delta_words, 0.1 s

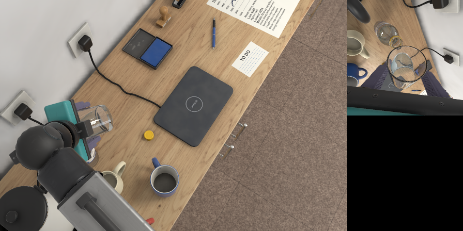R -191 750 271, 6 87 48, -27 -45 85, 77. Camera 978, 2 93 36, 100 -2 0

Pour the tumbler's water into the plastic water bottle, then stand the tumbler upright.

R left 1 up 3 tipaway 2 tipright 3 close 10
